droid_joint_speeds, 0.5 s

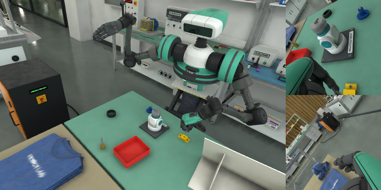R joints 34 56 35 130 58 -92 110, 442 -385 494, 82 55 -18, 52 -83 -19, 96, tips 15 -12 123, 21 106 124, 4 106 125, -13 107 122, -28 104 102. L joints 15 42 -14 129 66 -83 -24, 383 139 71, 0 0 -100, -41 91 0, 0, tips 15 -35 124, 16 -54 126, 7 -44 67, -10 -41 59, -21 -41 54. Torso joints 251. Base. Camera 1130 367 763, -68 -48 -55, -60 80 5

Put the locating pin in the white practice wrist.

[0.00, 0.00, 0.00, 0.00, 0.00, 0.00, 0.00, 0.00, 0.000, 0.000, 0.000, 0.000, 0.000, 0.000, 0.000, 0.000, 0.000, 0.000, 0.000, 0.000, 0.000, 0.000, 0.000, 0.13, -0.05, -0.01, 0.21, -0.17, -0.04, 0.36, 1.00, 0.000, 0.000, 0.000, 0.000, 0.000, 0.000, 0.000, 0.000, 0.000, 0.000, 0.000, 0.000, 0.000, 0.000, 0.000, 0.000, 0.000, 0.000, 0.000]
